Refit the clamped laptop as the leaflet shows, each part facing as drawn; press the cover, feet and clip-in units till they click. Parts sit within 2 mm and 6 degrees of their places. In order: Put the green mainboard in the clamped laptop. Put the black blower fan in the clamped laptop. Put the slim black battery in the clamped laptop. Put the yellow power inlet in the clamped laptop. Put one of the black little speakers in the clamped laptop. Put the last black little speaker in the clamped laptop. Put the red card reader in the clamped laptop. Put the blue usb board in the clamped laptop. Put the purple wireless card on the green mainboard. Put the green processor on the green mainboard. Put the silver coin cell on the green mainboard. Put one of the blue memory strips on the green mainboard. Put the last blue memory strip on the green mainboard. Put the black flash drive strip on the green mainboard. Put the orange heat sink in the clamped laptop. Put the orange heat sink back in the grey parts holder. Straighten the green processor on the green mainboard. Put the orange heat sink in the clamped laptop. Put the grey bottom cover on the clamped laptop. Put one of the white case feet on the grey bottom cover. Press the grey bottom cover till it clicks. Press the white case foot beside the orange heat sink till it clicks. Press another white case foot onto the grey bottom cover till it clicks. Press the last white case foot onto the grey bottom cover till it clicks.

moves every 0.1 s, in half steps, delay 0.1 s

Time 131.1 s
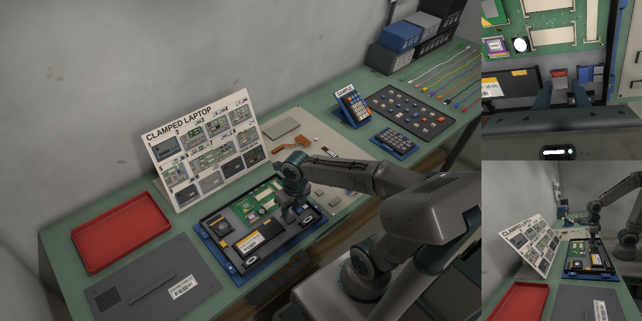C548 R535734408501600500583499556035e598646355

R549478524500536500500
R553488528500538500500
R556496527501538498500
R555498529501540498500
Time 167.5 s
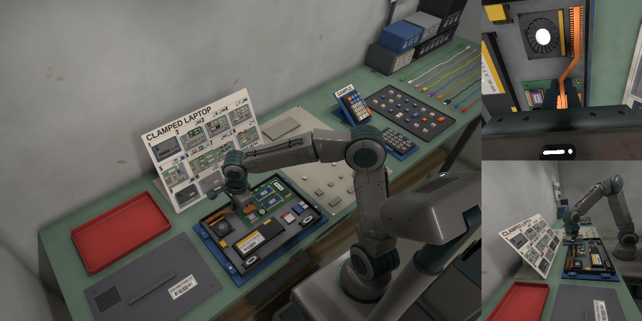C548 R491739414501600501441500580014e572652400

R501448498
R499436497
R490440488e502498496
R480456481498500499509
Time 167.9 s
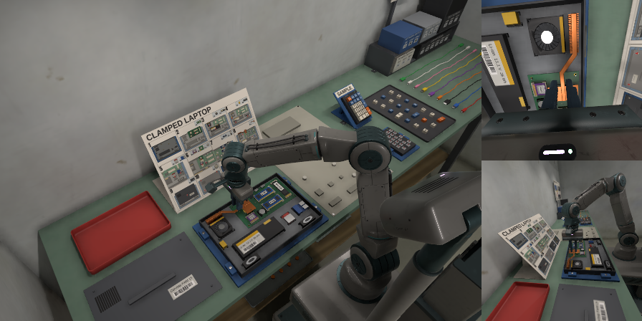C548 R491729414500600501441500580014e574651397

R475474479
R477488478500500500500
R486498487
R495500496
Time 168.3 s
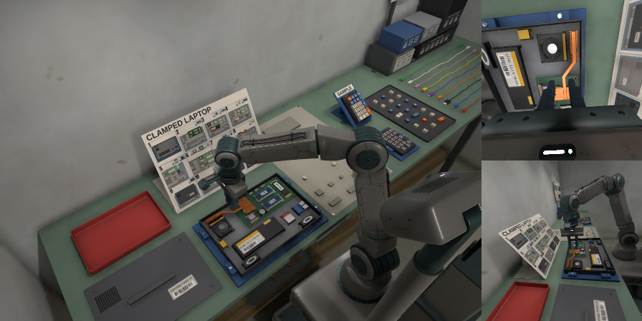C548 R486723409501600500441500580023e572652398

hold
R500500500
R502502501500500500494
R506512505
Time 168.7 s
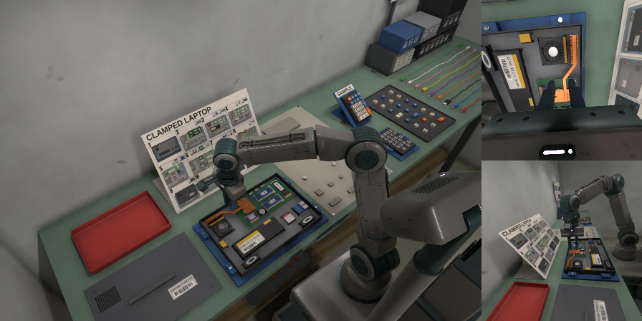C548 R485723409501600500441500580023e571652399

R512524512
R521538521
R525550526
R520550519
